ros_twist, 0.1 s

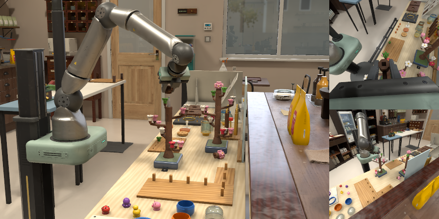R 453 25 316, -36 67 -65, 88 47 0, 26. Camera 740 -1423 526, -20 96 -19, 98 20 0

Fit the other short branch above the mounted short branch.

twist: {linear: {x: 0.001, y: 0.012, z: 0.001}, angular: {x: 0.00, y: 0.00, z: 0.00}}
gripper: {position: 0.000}
